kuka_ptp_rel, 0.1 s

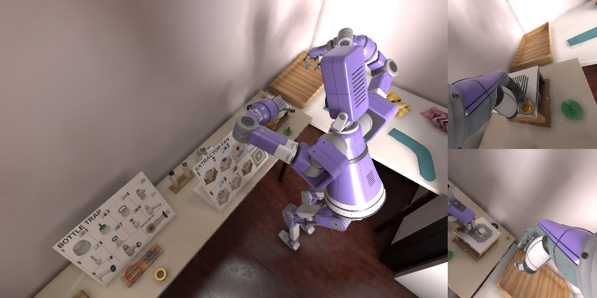R joints 119 77 -58 116 92 -87 22, 446 -301 1183, 0 0 -100, 96 30 0, 27, tips 15 26 124, 24 68 125, 6 67 125, -10 40 66. L joints 125 26 -108 114 63 -46 51, 454 -65 971, 1 0 -100, -62 78 -1, 0, tips 4 -51 117, 23 -58 125, 7 -58 124, -10 -43 56. Torso joints 439. Base. Camera -111 815 2097, 43 -37 -82, -67 -74 -2

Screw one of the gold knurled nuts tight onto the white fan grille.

R: PTP_REL {A1 0.03, A2 -0.07, A3 0.01, A4 -0.04, A5 -0.02, A6 -0.05, A7 0.02}
L: PTP_REL {A1 0.56, A2 0.22, A3 -0.77, A4 -1.16, A5 4.16, A6 2.85, A7 -6.92}
L: GRIP(0.3)
